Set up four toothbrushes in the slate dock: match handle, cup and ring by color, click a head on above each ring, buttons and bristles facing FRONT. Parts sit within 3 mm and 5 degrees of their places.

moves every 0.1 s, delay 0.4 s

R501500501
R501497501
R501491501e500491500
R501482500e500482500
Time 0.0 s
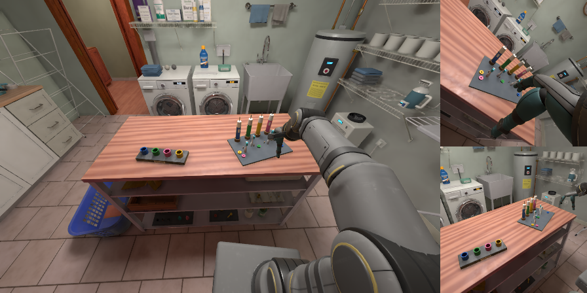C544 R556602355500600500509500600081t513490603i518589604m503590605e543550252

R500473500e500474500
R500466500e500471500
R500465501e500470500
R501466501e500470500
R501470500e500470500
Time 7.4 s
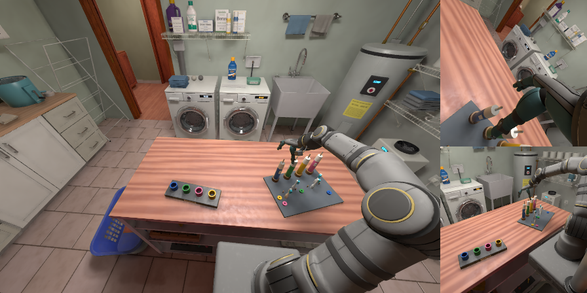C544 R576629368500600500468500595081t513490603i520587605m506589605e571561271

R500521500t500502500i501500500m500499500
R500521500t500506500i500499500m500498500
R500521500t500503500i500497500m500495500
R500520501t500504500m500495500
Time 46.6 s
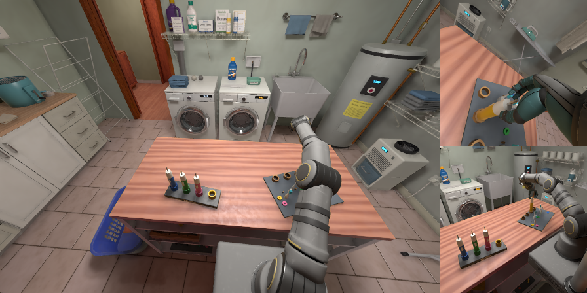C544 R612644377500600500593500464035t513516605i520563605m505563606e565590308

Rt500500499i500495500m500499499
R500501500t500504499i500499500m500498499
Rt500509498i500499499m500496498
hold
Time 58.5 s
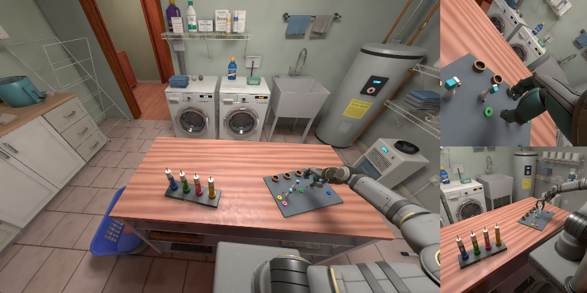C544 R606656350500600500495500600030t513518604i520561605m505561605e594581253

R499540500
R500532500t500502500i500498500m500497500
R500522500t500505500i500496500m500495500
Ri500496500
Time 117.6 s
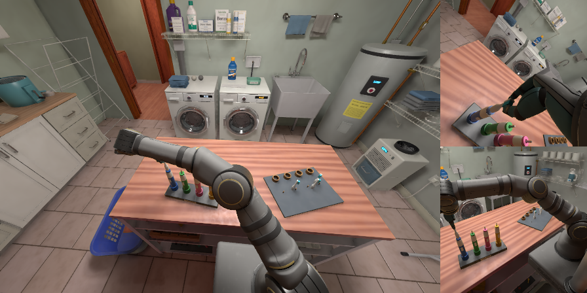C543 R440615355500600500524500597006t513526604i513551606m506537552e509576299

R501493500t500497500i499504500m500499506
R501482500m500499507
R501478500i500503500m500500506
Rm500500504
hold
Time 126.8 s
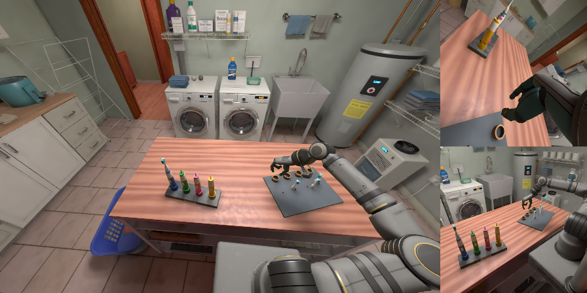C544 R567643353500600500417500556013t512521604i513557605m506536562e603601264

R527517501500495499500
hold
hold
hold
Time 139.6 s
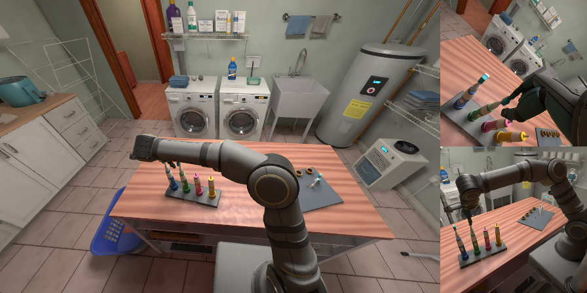C543 R454614346500600502522498598014t512521605i513558605m505537562e525563293

R564522528499504500500i500496499
R571528530499505500500e531489488
R574531529499506500500e529491489
R576531528500508500500e525493490
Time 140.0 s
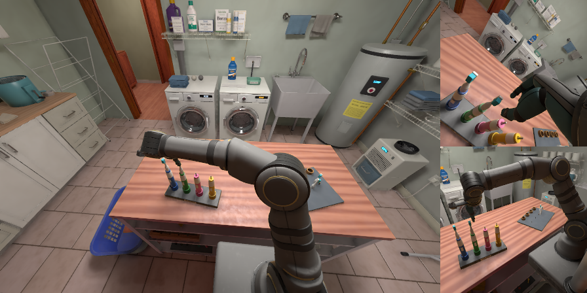C543 R464612351500600502524498597016t512521605i512561606m505537562e530559291

R577531526500509500500e522495491
R579529524500511500500
R580527522499512500500
R581525520499513500500
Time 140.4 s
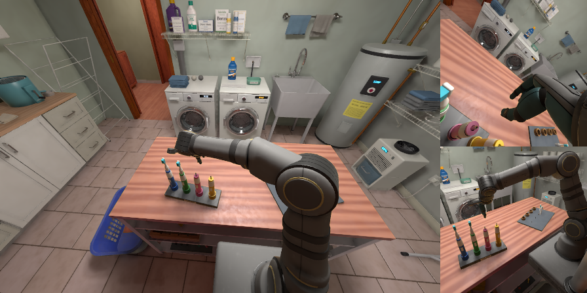C543 R484620360500600501529499596014t512521605i513558606m505537562e539555287

R582523517500514500500
R583521515500515500500
R584519512500515500500
R584517510500515500500e519503501
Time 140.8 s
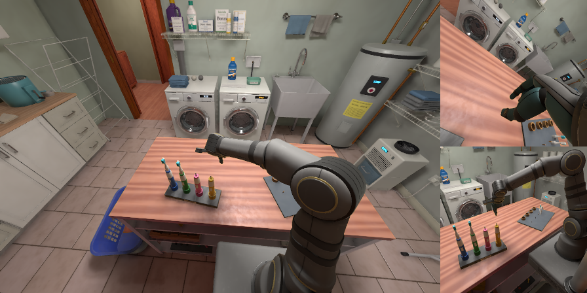C543 R508629367500600501540499592014t512521605i513558606m505537562e546554285

R584516508500515500500e521504502
R585514505500515500500
R585513503500515499500
R586512500500514499500
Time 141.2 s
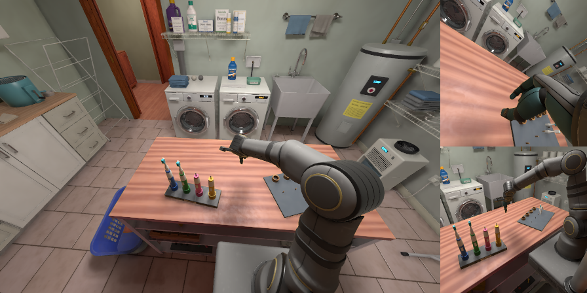C544 R530639370500600501553500585014t512521605i513558606m505537562e547557281

R586512498500513499500
R586511496499512500500
R586511495500510500500e528510501
R586511493500509500500e530512500
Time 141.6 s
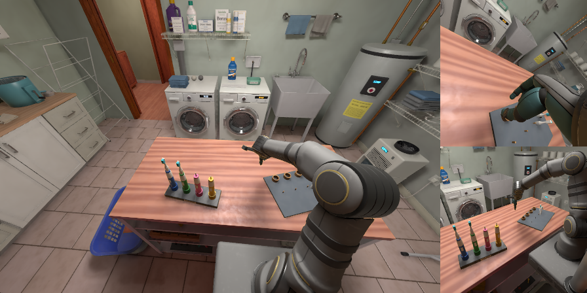C544 R555643371500600500566500575014t512521605i513558606m505537562e553558282

R586511491500508500500e531514499
R585511489500507500500e531515499
R584511488500506500500e532517499
R583512487500505500500e533519498
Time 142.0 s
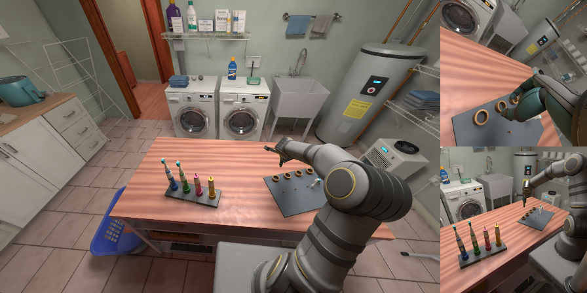C544 R581647370500600500575500567014t512521605i513558606m505537562e560561282

R578513487500504500500e533522498
R566514488e529521498
R551514490e523519499
R531511493500501499500e514512500
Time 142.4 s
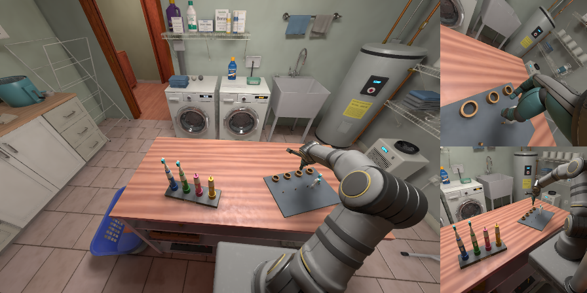C544 R607650367500600500579501561014t512521605i513558606m505537562e569565282

R516507496
hold
hold
hold
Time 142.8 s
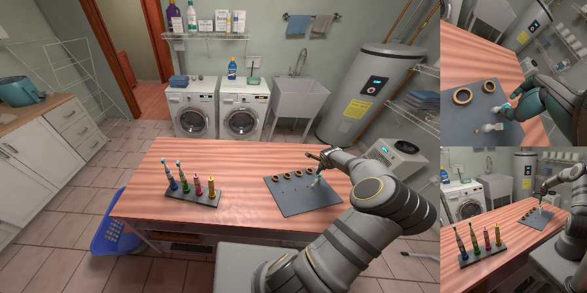C544 R627655363499600500581501559014t512521605i513558606m505537562e579572282

hold
hold
hold
hold
R499500501
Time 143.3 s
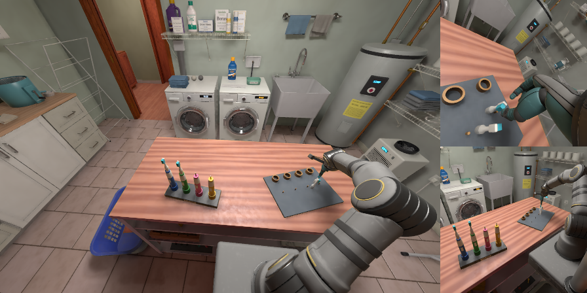C544 R630656363500600500581500558014t512521605i513558606m505537562e581573282

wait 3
R499505500
R500511500
R500515500
R500516500t500504500i500496500
R500513500t500506500i500494500
R500509500501500500500t500506500i500494500
Rt500506500i500493500
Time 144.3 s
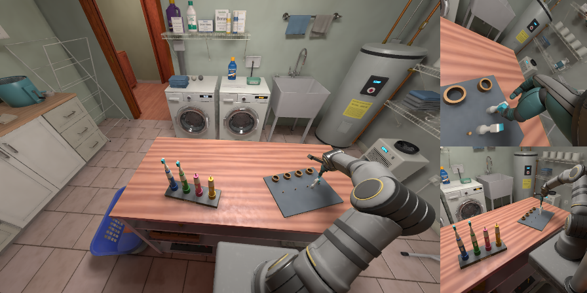C544 R629657363500600500581500558014t512521605i513558606m505537562e581574282

Rt500506500i501493500
Rt500503499i500497499
Rt501507497i501493497m500500499
Rt501510496i502491496m500500497
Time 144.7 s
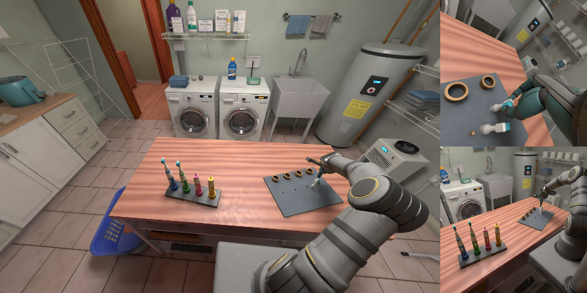C544 R629661363500600500581500558007t512526605i513553606m505537562e581575284

hold
Rm500500497
Rt501508498m500500497
hold
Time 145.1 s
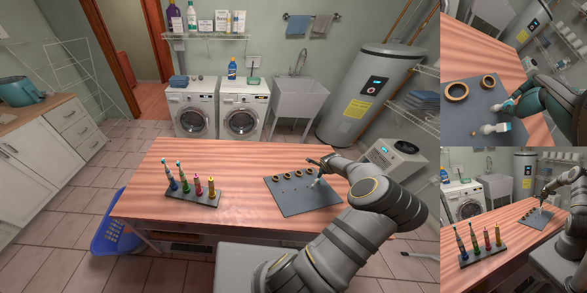C544 R629662363500600500581500558004t513527605i513551606m505537562e581575284

hold
R499488500m500500497
R496477501500499500500
R485467503500497500500
R472463506500493500500m500500498
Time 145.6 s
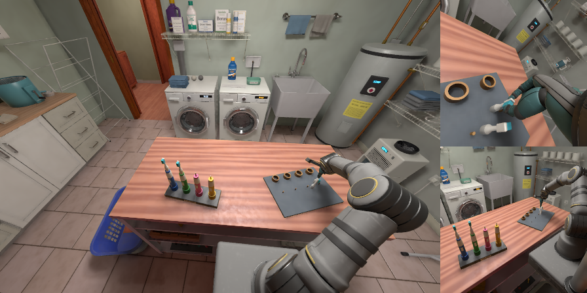C544 R629662363500600500581500558004t513528604i514550605m505537558e581575284

R454465509500489500500
R440469511499486500500e479478488
R429474512499484500500m500501499
R423478511499483500500
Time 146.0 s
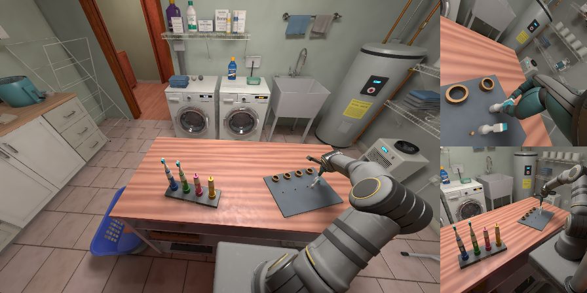C544 R628657363500600500581500559004t513528605i514550605m505537555e580573282

R420481508500483500500
R419483505500483501500
R419485502500484501500
R419486499499484501500e472485488
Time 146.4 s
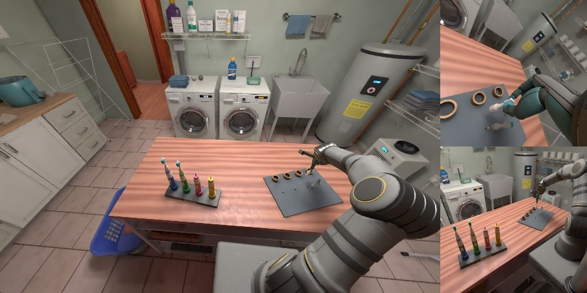C544 R612647366500600500573500569004t513528605i514550605m505537553e573566279

R419486496499485500500t502509498e472486487
R419486493499486500500e471487486
R420486490500487500500e468487485
R420485487500488500500e467488484
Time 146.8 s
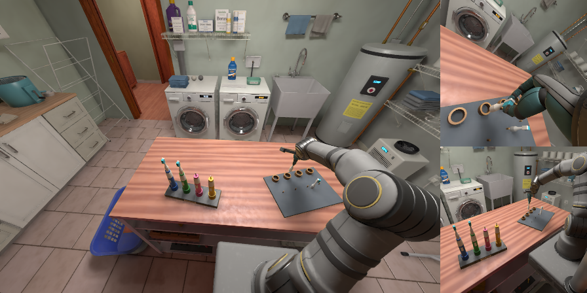C544 R588641368500600500559500580004t513528605i514550605m505538553e564560276

R421484485500489500500e465489483
R421483484499490501500
R422481483499491501500
R422479482499492501500
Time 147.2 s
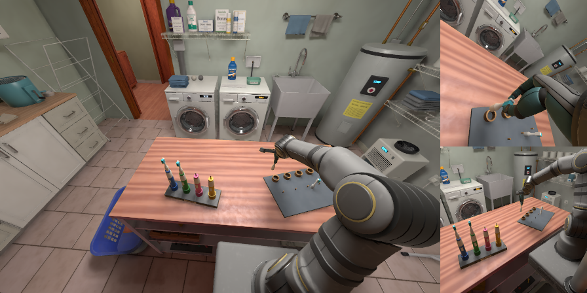C544 R563637367500600500546500589004t513528605i514550605m505538553e555555272

R424476481500493500500
R424474481500493500500
R425472481500494500500
R426470480499495501500
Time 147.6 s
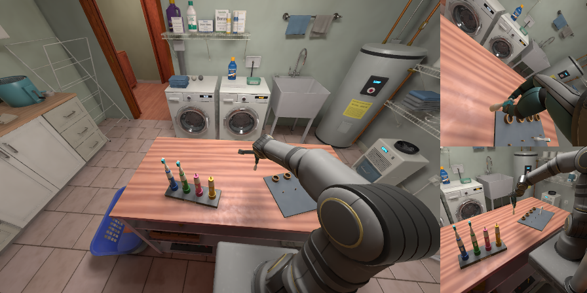C544 R539632362500600500536500593004t513528605i514550605m505538553e544552266

R427469480499496501500
R427468480499496501500
R427468480500496500500
R428470481
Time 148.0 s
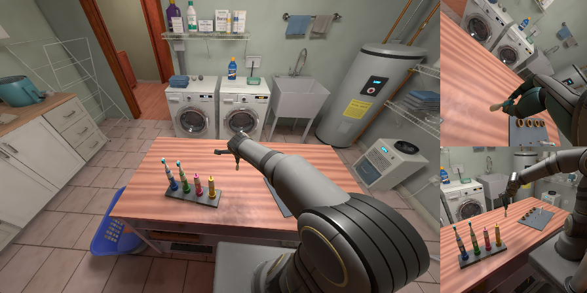C543 R518621359501600500529500596004t513528605i514550605m505538553e538548263

R434478482
R443489484500499500500
R457502488
R472511492
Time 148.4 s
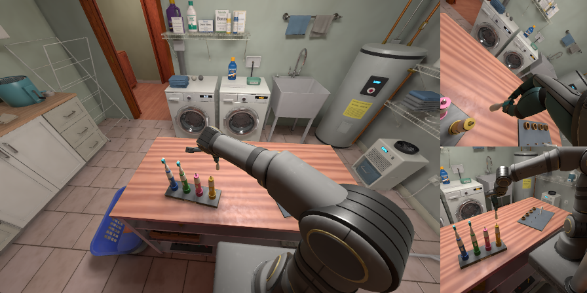C543 R496611353500600499525501597004t513528605i514550605m505538553e541549268

R485512496
hold
hold
hold
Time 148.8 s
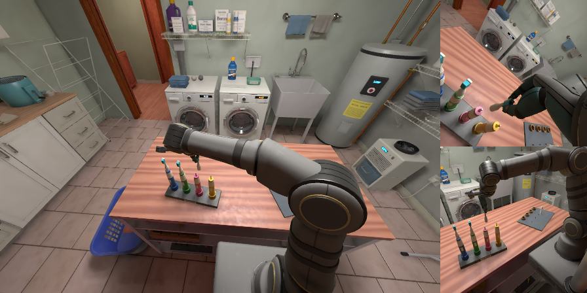C543 R477606347500600499523500597004t513528605i514550605m505538553e540552281

hold
hold
hold
R502499500
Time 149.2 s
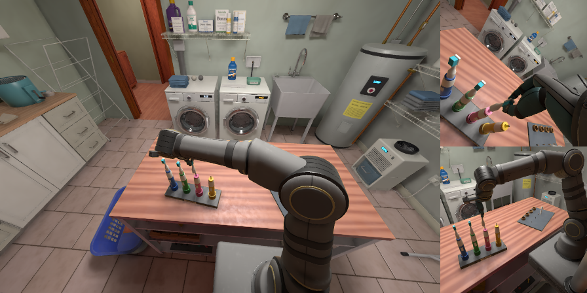C543 R473609346501600499523500597004t513528605i514550605m505538553e538554284

R503499500
hold
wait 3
R502500500
R503501500499499501500
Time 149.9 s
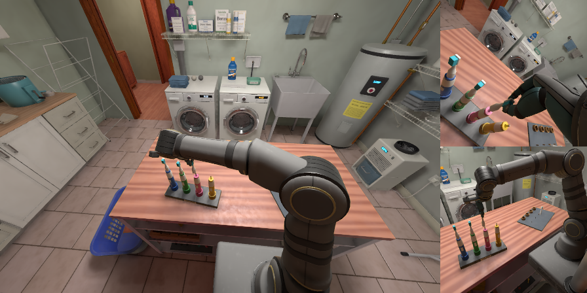C543 R473609346501600500523500597004t513528605i514550605m505538553e539554284

R503502500
R503504501
R503505502e503502503
R504507503
R504508502
R503510502
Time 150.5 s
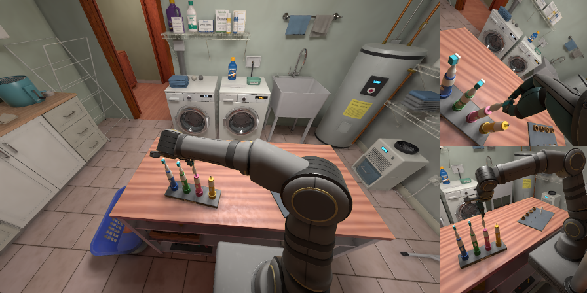C543 R473609346500600499523501597004t513528605i514550605m505538553e539553283

R502511500
R501511500
R500508500
R501506500t501509497i500493498
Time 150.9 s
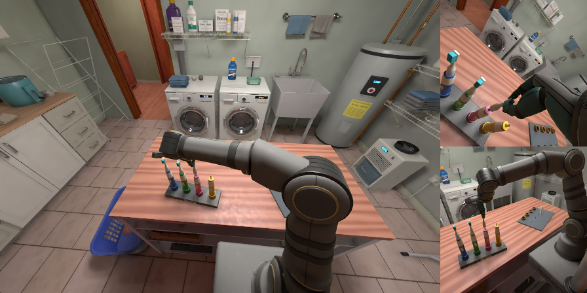C543 R474611347500600499522501597004t513528605i514550605m505538553e540554284

hold
hold
hold
hold
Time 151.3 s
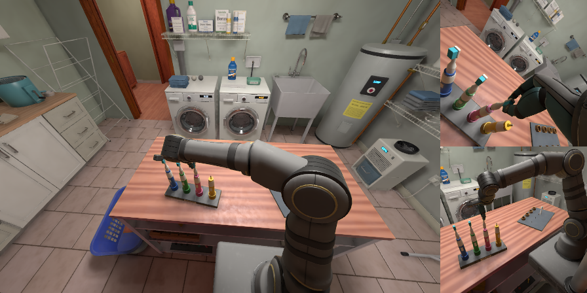C544 R471617344500600499522501598004t513527605i514550605m505538553e537557282

Rt501507498i501494498
R501501501t500502499i500498499
Rt500499500i500501500
Rt500499500i500501500
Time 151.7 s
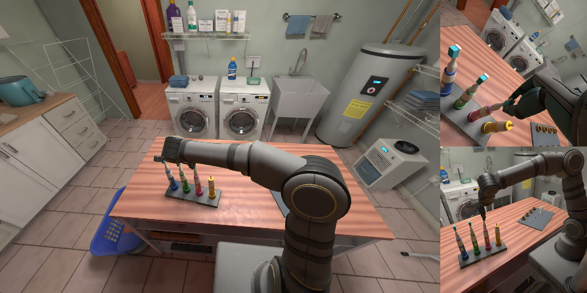C543 R474615347500600499522501598004t514528604i513551605m505538553e540554284

Rt500498500i500502500
Rt500498500i500503500
Rt500495500i500506500m500500501
Ri500504500m500501503
Rm500499506
Rm500500505
R501498500m500498504
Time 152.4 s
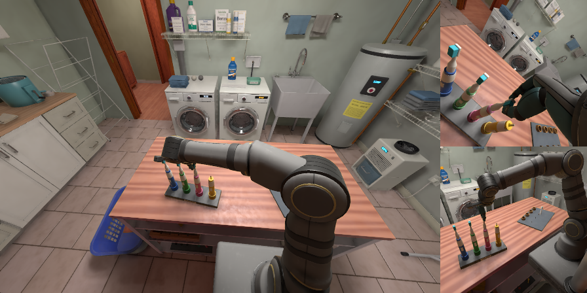C543 R474615347500600499522501597009t513525605i513554605m505538553e540554285

R501493500m500499503
R501487500m500499503
R501483499m500500502
R501482498
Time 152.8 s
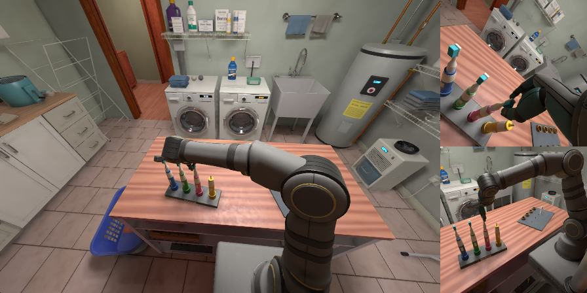C543 R474615347500600499522501597014t513521605i513557605m505537558e540554285

R500487494501500500500
R499492491
R499497490
R499499491501500500500
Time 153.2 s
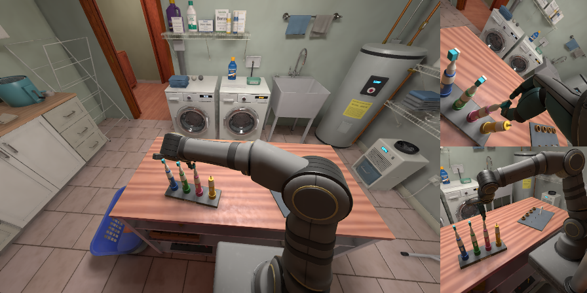C543 R474612347500600499522501597013t513521605i513557605m505536562e540554284

R500502495
R501504497
R501508499
R501511500
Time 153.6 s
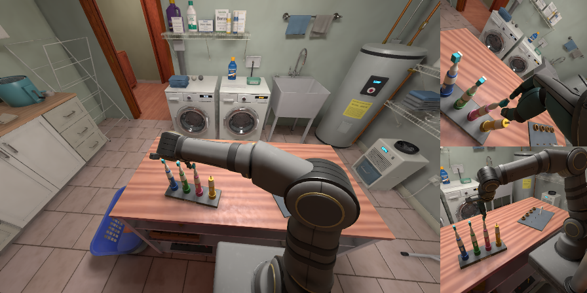C543 R474609344500600500522500597013t513521605i513557605m505536562e539552281

R501514500
R501516501t499500500i499502501e502503507
R501515501
Ri499507502
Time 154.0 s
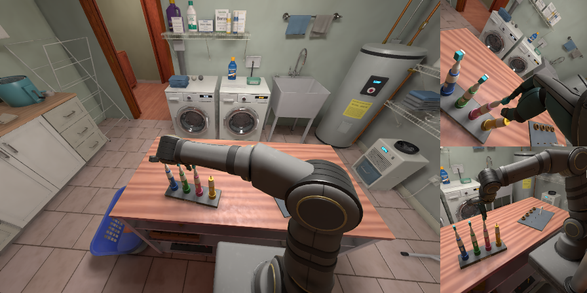C543 R473610343500600501522500597013t513521605i513557605m505536562e539552280

Ri498510503
Ri498512503
R502513501i498515504
Ri498517504
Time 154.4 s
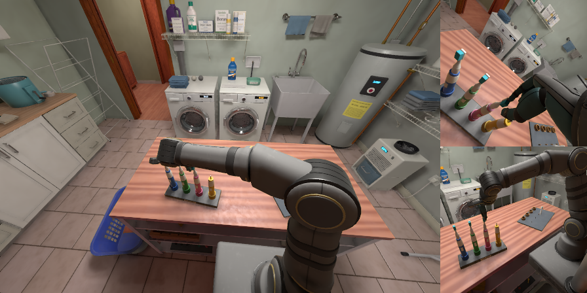C543 R471614342499600502521498598010t513521604i514550603m505536562e538554281

Ri497518504m500500501
Ri497518504
Ri498516503
hold
Ri500503500
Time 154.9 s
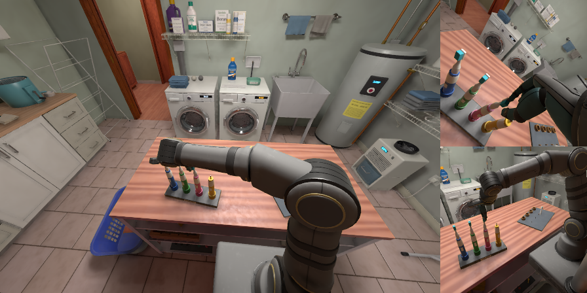C543 R471614342499600503521498598011t512521605i513552603m505536562e538554281

Ri501497500
Ri501494500
Ri502492500
Ri502490500
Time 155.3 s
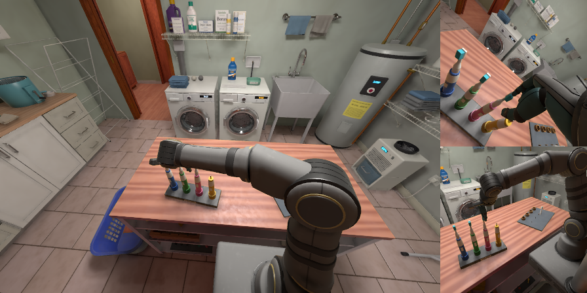C543 R471614342500600503521497598020t512521605i511570607m505536563e538554281

Ri502489500
Ri502490499
R502506502497500500500i501494499
R504495503498500501500i501497500
R511489509500500501500i500500501
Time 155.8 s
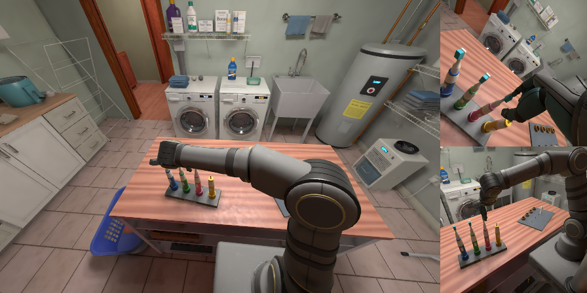C543 R471614342500600504521496598018t512521605i511565606m505536563e538554281

R522490519
R536497529500500500500i499502500
R550509536i499503500e515497494
R560519540
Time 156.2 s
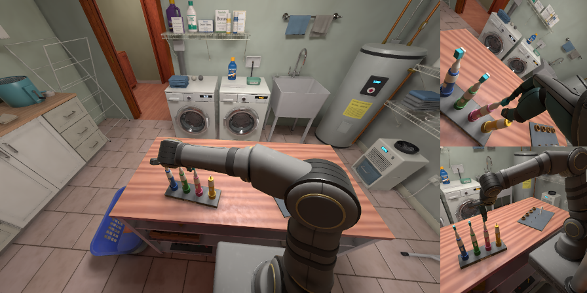C543 R471614342500600502521498598012t512521605i514554605m505536563e538554280

R566524540
R570526537500501500500
R573527533
R576526528499501500500e518500496
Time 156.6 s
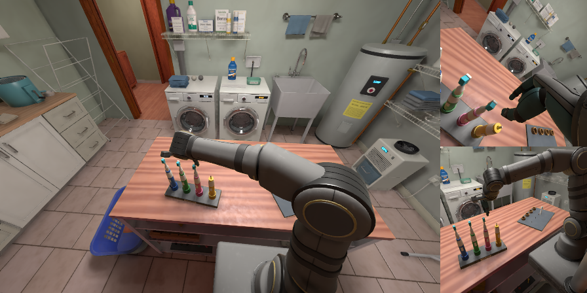C543 R482611350499600503522498597013t512521605i513556605m505536563e542551278

R578526523e520501496
R579525518e520501496
R580524513500501500500e520501494
R581523509e521502494
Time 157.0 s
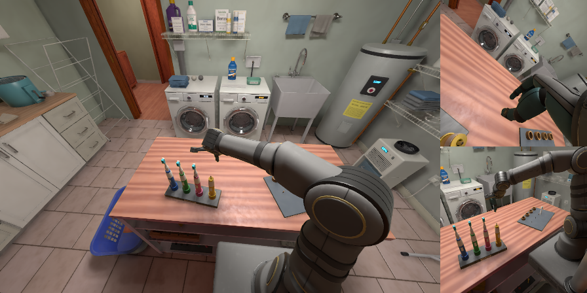C543 R502619362499600502523498597013t512521605i513557606m505536563e547551276

R582522505500502500500e524503495
R582521502e527505495
R582520499e530507495
R582519497e533510494
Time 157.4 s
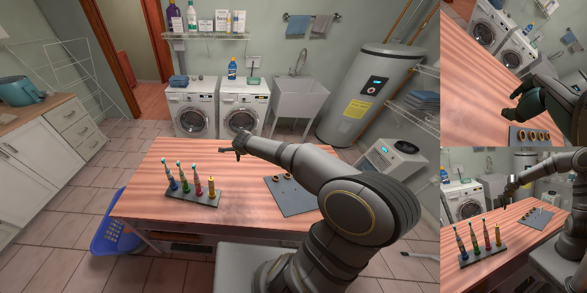C544 R523630366499600501523499597013t512521605i513558606m505536563e550554272

R582519495500501500500e536513494
R582518494e539516492
R582518492500501499500e542519491
R582518490
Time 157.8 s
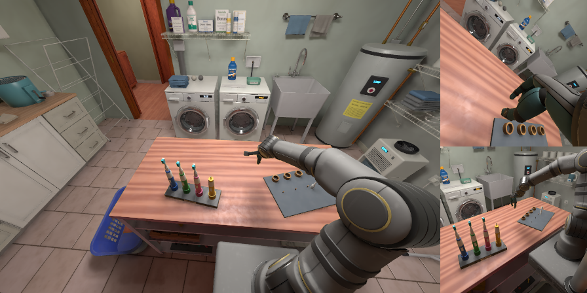C544 R547636367499600501524499597013t512521605i513558606m505536563e558556271

R582517488499501499500
R581517487
R582517485499502500500
R580518484e541537482
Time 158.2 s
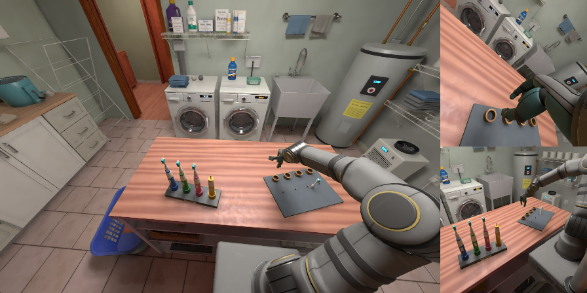C544 R572642365499600501525499597013t512521605i513558606m505536563e570560269

R577518483
R568519484
R554519486
R538517490
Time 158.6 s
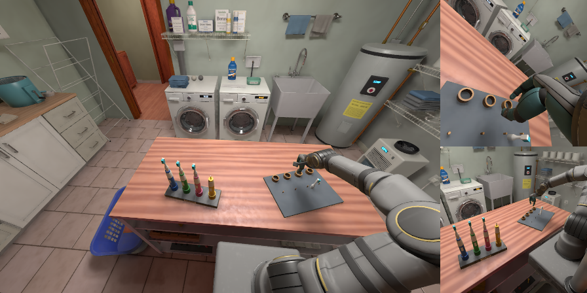C544 R597647362499600500526500597013t512521605i513558606m505536563e583569265

R521512494
hold
hold
hold
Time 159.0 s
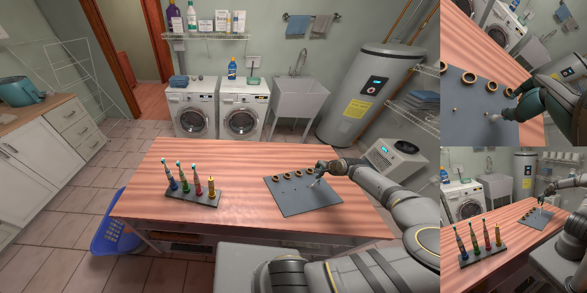C544 R619653357499600500527500596013t512521605i513558606m505536563e593580260

hold
hold
hold
hold
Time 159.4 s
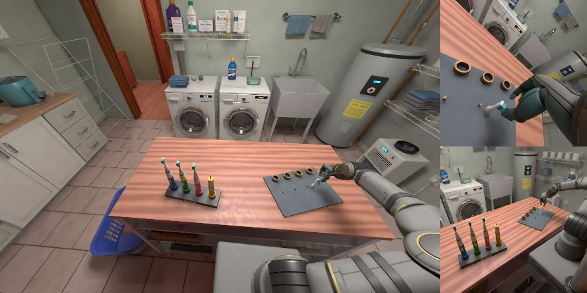C544 R624656355499600500527500596013t512521605i513558606m505536563e596583259

R498499501
hold
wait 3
R500506500
R500511501
